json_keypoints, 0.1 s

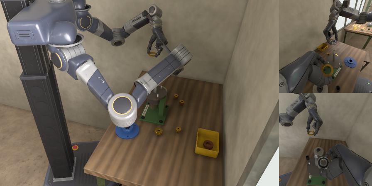R 476 -94 294, -39 31 -87, 63 78 0, 25, tips 15 19 124, 15 74 125, 6 45 63, -10 42 56, -22 42 51. L 461 106 306, -41 -29 -87, -59 81 1, 27, tips 15 -17 125, 15 -74 125, 6 -45 62, -11 -43 56, -22 -41 51. Base. Camera 248 -970 821, 11 81 -58, 99 -12 2
{"right": {"points": [522.9, -132.1, 398.4, 462.1, -112.1, 294.3, 490.6, -76.6, 294.4], "thumb": [14.9, 19.0, 124.2], "index": [15.2, 73.5, 125.1], "middle": [6.5, 45.3, 62.8], "ring": [-9.8, 42.3, 56.0], "little": [-22.2, 42.1, 50.7]}, "left": {"points": [509.8, 141.3, 410.1, 447.0, 125.5, 306.2, 475.1, 87.3, 306.0], "thumb": [14.9, -17.0, 124.6], "index": [15.2, -74.0, 125.2], "middle": [6.3, -44.9, 62.3], "ring": [-10.5, -43.0, 55.7], "little": [-21.9, -41.4, 51.1]}, "base": [0.0, 0.0, 0.000]}

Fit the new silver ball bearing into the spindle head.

{"right": {"points": [521.0, -94.0, 403.6, 461.2, -76.3, 300.0, 476.5, -50.3, 300.0], "thumb": [17.9, 47.4, 116.3], "index": [19.0, 44.5, 116.1], "middle": [6.5, 44.6, 62.4], "ring": [-9.8, 42.5, 55.8], "little": [-21.7, 41.7, 51.0]}, "left": {"points": [509.9, 141.3, 410.2, 451.6, 119.5, 306.3, 470.8, 93.3, 306.1], "thumb": [15.5, -26.5, 123.4], "index": [16.0, -65.3, 124.5], "middle": [6.3, -45.0, 62.2], "ring": [-10.8, -43.3, 55.2], "little": [-21.4, -41.3, 51.2]}, "base": [0.0, 0.1, 0.000]}
